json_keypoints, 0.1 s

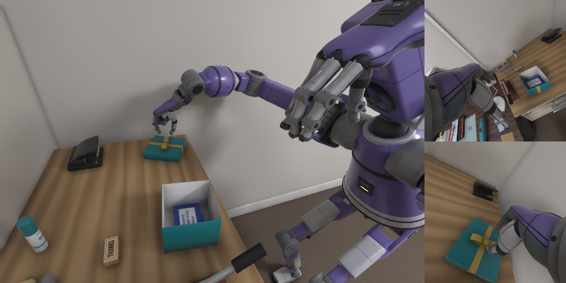R 632 -437 95, 0 0 -100, 89 -45 0, 20, tips 15 22 124, 15 70 125, 6 44 74, -10 40 66. L 492 80 368, 0 0 -100, -100 0 0, 96, tips 15 12 123, 21 -106 124, 4 -106 125, -13 -107 122. Camera 730 244 465, -35 -78 -52, -93 36 8
{"right": {"points": [632.5, -437.3, 214.6, 614.2, -428.5, 94.7, 649.9, -446.3, 94.5], "thumb": [15.1, 22.1, 124.2], "index": [15.1, 70.1, 125.4], "middle": [6.3, 43.9, 74.0], "ring": [-10.0, 40.2, 66.1]}, "left": {"points": [492.3, 80.4, 487.9, 434.2, 80.2, 367.9, 550.2, 80.3, 367.9], "thumb": [15.0, 12.0, 123.1], "index": [21.1, -105.6, 124.2], "middle": [4.0, -106.2, 125.3], "ring": [-12.5, -106.9, 121.5]}}

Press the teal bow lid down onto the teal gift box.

{"right": {"points": [631.9, -437.7, 195.7, 616.2, -430.1, 75.7, 647.5, -445.7, 75.7], "thumb": [15.1, 24.4, 123.7], "index": [15.0, 67.3, 124.9], "middle": [6.3, 44.0, 74.2], "ring": [-10.0, 39.8, 66.5]}, "left": {"points": [492.1, 80.4, 488.1, 434.1, 80.3, 368.1, 550.1, 80.4, 368.1]}}
